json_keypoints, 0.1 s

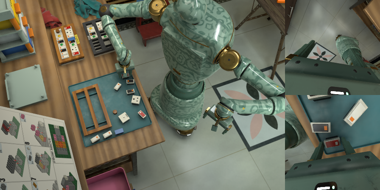R 368 -239 797, 1 -1 -100, 88 -47 1, 57. L 329 379 987, 0 0 -100, 0 -100 0, 110. Base. Camera 929 444 2214, -34 -32 -89, -70 72 1
{"right": {"points": [366.9, -237.7, 916.8, 334.2, -220.8, 796.4, 402.0, -256.9, 797.3]}, "left": {"points": [329.5, 378.8, 1106.9, 329.1, 313.8, 986.9, 329.1, 443.8, 986.9]}, "base": [0.0, 0.0, 0.000]}

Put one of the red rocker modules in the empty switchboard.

{"right": {"points": [366.4, -237.8, 917.3, 340.6, -224.5, 796.9, 394.5, -253.1, 797.7]}, "left": {"points": [329.6, 378.6, 1107.0, 329.3, 313.5, 987.0, 329.3, 443.5, 987.0]}, "base": [0.0, -0.1, 0.000]}
